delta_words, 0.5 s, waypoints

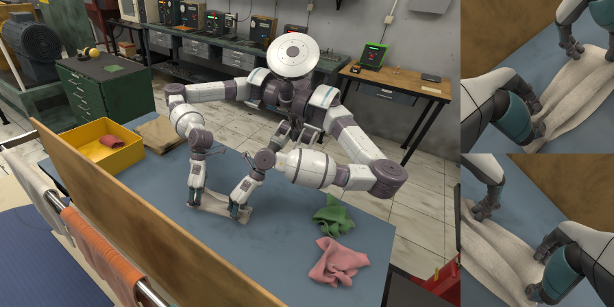R -94 796 720, 1 100 4, -20 4 -98, 51, tips 21 22 153, 30 94 155, 6 94 155. L 81 799 655, 4 100 4, 65 -5 76, 22, tips 22 -39 152, 30 -80 154, 6 -84 154. Base. Camera 825, 3 61 79, 100 -5 0

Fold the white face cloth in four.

R right 1 down 2 away 4 tipaway 0 open 6t501498500i499503499m500503500 L right 3 down 4 away 4 tipaway 0 open 11t500508502i500496500m500501500 B500500500
